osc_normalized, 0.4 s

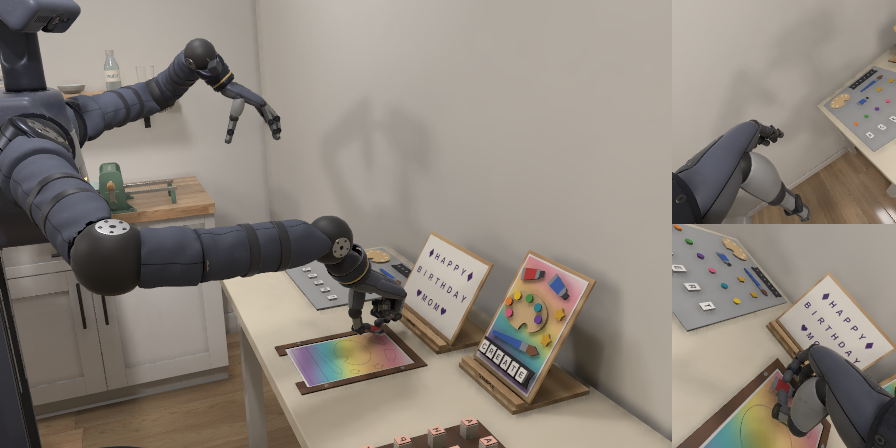R 586 -401 14, 0 0 -100, 92 38 0, 5, tips 18 32 107, 18 59 108, 6 45 62, -10 43 56, -22 42 51. L 498 167 280, 0 0 -100, -100 0 0, 96, tips 15 12 123, 21 -106 124, 4 -106 125, -13 -107 122, -28 -104 102. Camera 254 -1282 495, 28 91 -29, 95 -30 -4

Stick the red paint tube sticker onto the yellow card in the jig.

[-0.005, -0.019, -0.011, 0.007, -0.004, 0.003, 1.00, 0.000, 0.000, 0.000, 0.000, 0.000, 0.000, 0.000, 0.000, 0.000, 0.000, 0.000, 0.000, 0.000, 0.000, 0.000, 0.000, 0.000, 0.000, 0.000, 0.000, 0.000, -1.00, 0.000, 0.000, 0.000, 0.000, 0.000, 0.000, 0.000, 0.000, 0.000, 0.000, 0.000, 0.000, 0.000, 0.000, 0.000]
